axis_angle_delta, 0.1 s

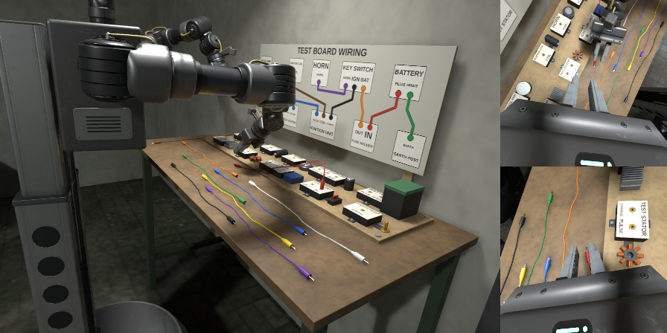R 486 175 74, -35 61 -72, 87 49 -1, 20. L 476 316 272, 26 -45 -85, -88 -47 -3, 20. Base. Camera 102 -934 415, 34 88 -33, 94 -34 6

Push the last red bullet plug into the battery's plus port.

right position: 0.1 -0.1 -0.9; rotation: -0.26 -0.57 -0.78 0.4
left position: -0.6 2.8 0.6; rotation: -0.42 0.58 0.70 2.5; gripper: 1.9
base: 0.0 0.0 0.0
